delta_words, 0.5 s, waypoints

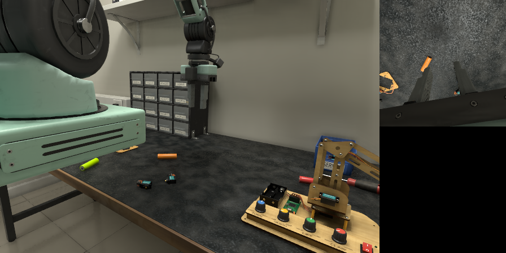R 26 88 704, 0 100 0, 75 0 -66, 38. Camera 1041, 0 22 97, 100 -2 0

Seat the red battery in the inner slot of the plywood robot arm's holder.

R right 153 down 50 near 72 cw 35 open 1
